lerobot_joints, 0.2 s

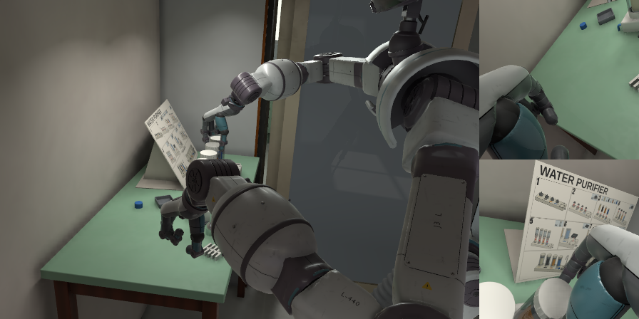R joints 101 71 -90 126 45 -83 93, 629 -343 202, 1 3 -100, 85 -53 -1, 33, tips 20 22 153, 21 93 155, 9 56 79. L joints 36 60 -24 129 55 -67 15, 561 250 134, 0 0 -100, -85 53 0, 18, tips 24 -31 133, 25 -86 136, 9 -54 93. Torso joints 497. Base. Camera 315 1028 663, 15 -93 -34, -98 -18 6
{"right_j1.pos": 101.3, "right_j2.pos": 70.6, "right_j3.pos": -90.5, "right_j4.pos": 126.1, "right_j5.pos": 45.2, "right_j6.pos": -82.7, "right_j7.pos": 92.5, "right_grip.pos": 28, "right_thumb_x.pos": 20.5, "right_thumb_y.pos": 21.5, "right_thumb_z.pos": 153.1, "right_index_x.pos": 21.5, "right_index_y.pos": 93.4, "right_index_z.pos": 154.6, "right_middle_x.pos": 8.9, "right_middle_y.pos": 55.9, "right_middle_z.pos": 79.0, "left_j1.pos": 36.1, "left_j2.pos": 60.3, "left_j3.pos": -24.0, "left_j4.pos": 128.9, "left_j5.pos": 54.5, "left_j6.pos": -67.0, "left_j7.pos": 14.8, "left_grip.pos": 15, "left_thumb_x.pos": 23.9, "left_thumb_y.pos": -31.3, "left_thumb_z.pos": 133.3, "left_index_x.pos": 25.5, "left_index_y.pos": -85.6, "left_index_z.pos": 135.5, "left_middle_x.pos": 8.9, "left_middle_y.pos": -54.0, "left_middle_z.pos": 92.9, "t1.pos": 497.0, "forward.pos": 0.0, "left.pos": 0.0, "turn_left.pos": 0.0}

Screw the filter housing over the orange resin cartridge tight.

{"right_j1.pos": 101.5, "right_j2.pos": 62.3, "right_j3.pos": -90.0, "right_j4.pos": 122.5, "right_j5.pos": 49.1, "right_j6.pos": -103.1, "right_j7.pos": 117.8, "right_grip.pos": 15, "right_thumb_x.pos": 24.4, "right_thumb_y.pos": 50.8, "right_thumb_z.pos": 146.9, "right_index_x.pos": 25.4, "right_index_y.pos": 64.6, "right_index_z.pos": 147.9, "right_middle_x.pos": 8.9, "right_middle_y.pos": 55.1, "right_middle_z.pos": 79.6, "left_j1.pos": 36.2, "left_j2.pos": 60.3, "left_j3.pos": -23.9, "left_j4.pos": 128.8, "left_j5.pos": 54.6, "left_j6.pos": -67.0, "left_j7.pos": 14.8, "left_grip.pos": 15, "left_thumb_x.pos": 24.4, "left_thumb_y.pos": -31.2, "left_thumb_z.pos": 133.3, "left_index_x.pos": 25.2, "left_index_y.pos": -85.1, "left_index_z.pos": 134.8, "left_middle_x.pos": 8.9, "left_middle_y.pos": -54.0, "left_middle_z.pos": 93.0, "t1.pos": 496.6, "forward.pos": 0.1, "left.pos": 0.1, "turn_left.pos": 0.0}
